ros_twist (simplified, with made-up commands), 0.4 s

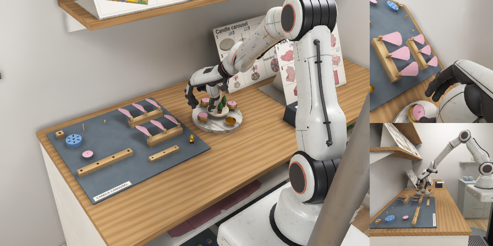R 676 -165 99, 8 -14 -99, 90 44 1, 46, tips 21 33 177, 33 100 178, 9 100 178, -14 59 86, -31 57 77. Base. Camera -215 617 898, 63 -49 -60, -59 -80 4

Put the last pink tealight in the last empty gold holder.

twist: {linear: {x: 0.077, y: 0.148, z: 0.142}, angular: {x: 0.07, y: 0.03, z: -0.27}}
gripper: {position: 0.047}
thumb: {thumb_x: 0.000, thumb_y: 0.000, thumb_z: 0.000}
index: {index_x: -0.001, index_y: 0.002, index_z: 0.000}
middle: {middle_x: 0.000, middle_y: 0.000, middle_z: 0.000}
ring: {ring_x: 0.003, ring_y: -0.007, ring_z: 0.014}
little: {little_x: 0.002, little_y: -0.001, little_z: 0.010}
cmd_vel: {linear: {x: 0.000, y: 0.000}, angular: {z: 0.000}}
